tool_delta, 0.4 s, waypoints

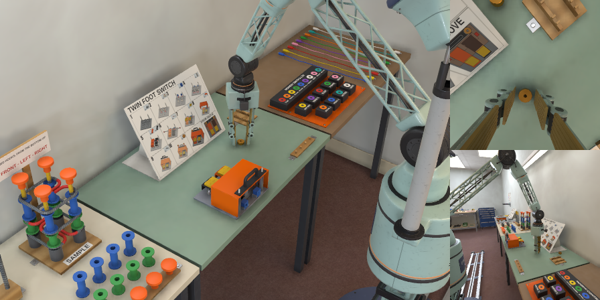R 78 1413 2013, 0 100 0, 99 0 12, 43. Base. Camera 1443, 1 59 81, 100 -1 0

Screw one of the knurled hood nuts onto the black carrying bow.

R500500500500500500460 B500501500
